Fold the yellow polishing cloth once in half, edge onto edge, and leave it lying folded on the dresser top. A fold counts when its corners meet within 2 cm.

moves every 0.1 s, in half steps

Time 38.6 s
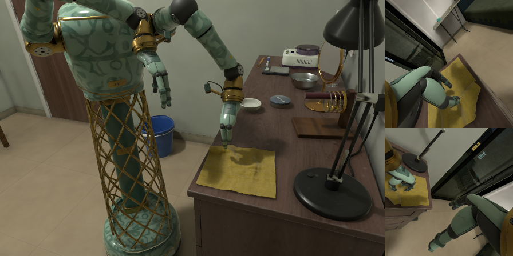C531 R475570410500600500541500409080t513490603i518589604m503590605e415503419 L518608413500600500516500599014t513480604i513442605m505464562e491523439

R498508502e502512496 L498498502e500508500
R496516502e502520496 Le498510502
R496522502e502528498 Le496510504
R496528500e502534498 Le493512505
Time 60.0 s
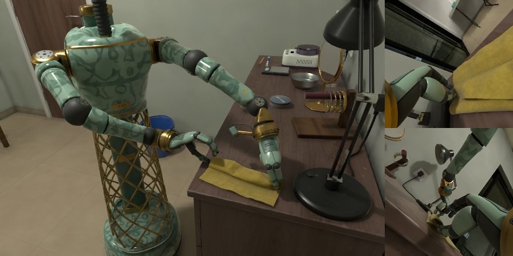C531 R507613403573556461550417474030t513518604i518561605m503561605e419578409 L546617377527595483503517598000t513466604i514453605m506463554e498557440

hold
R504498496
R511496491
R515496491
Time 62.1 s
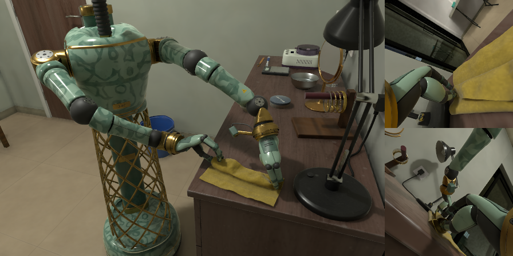C531 R511614401573556461550417474006t513529604i518548605m504549605e422579412 L545617377527595483503517598000t513466604i514453605m506463554e498557440

Rt500504500i500494500m500495500
Rm500495500
Rt499504500i500494499m500495500
Rt499504500i500494498m500495500
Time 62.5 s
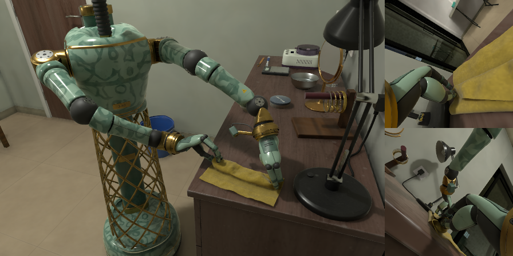C531 R511614401573556461550417474000t513532604i518544606m504543605e422579413 L545617377527595483503517598000t513466604i514453605m506463554e498557440

Rt500505500m500495500
Rt500506500
Rt501506498i499497499
Rt501512495i499493497m500495497
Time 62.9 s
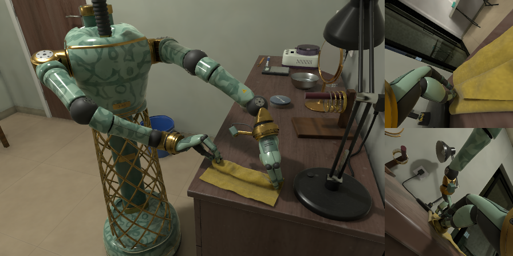C531 R511614401573556461550417474000t512533606i518542605m503540607e422579413 L545617377527595483503517598000t513466604i514453605m506463554e498557440

Rt502517493i498489495m501493496
Rt502518493
hold
hold
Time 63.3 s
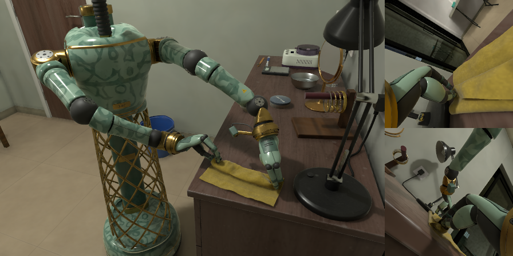C531 R511614401573556461550417474000t512533605i516542605m504539606e422579413 L545617377527595483503517598000t513466604i514453605m506463554e498557440

Rt502517494i501489496
hold
hold
R498498502504502498500
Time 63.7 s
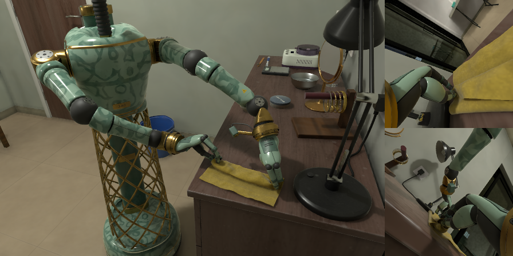C531 R511614401573556461549417473000t513533605i520541605m504539606e422579413 L545617377527595483503517598000t513466604i514453605m506463554e498557440

R498494502509504495500
R496490502515508491500
R496488502519510490500e498512504
R496486500523512488500
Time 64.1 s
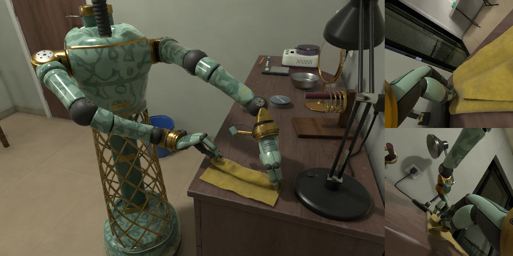C531 R511612401574556463542418460000t513533605i520541605m504539606e422581413 L545617377527595483503517598000t513466604i514453605m506463554e498557440

R496484498527514486500
R496484498529516487500
R496484498529516487500
R494486495528514484500
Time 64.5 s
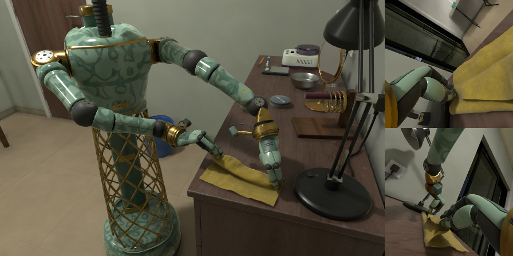C531 R511609400576556467528426439000t513533605i520541605m504539606e422581413 L545617377527595483503517598000t513466604i514453605m506463554e498557440

R493488493528514484500
R491492489527516486500
R489496489527516486500
R489500489529514487500
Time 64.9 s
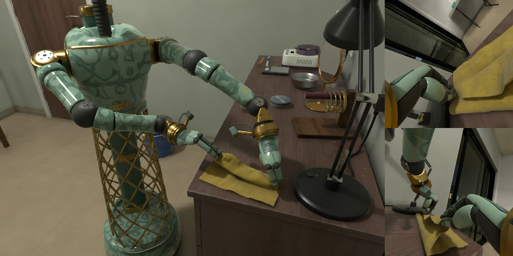C531 R510608397578555470513439422000t513533605i520541605m504539606e422583414 L545617377527595483503517598000t513466604i514453605m506463554e498557440

R489502489529516487500
R489506491528516484500
R489508491528516484500
R489510491527516486500
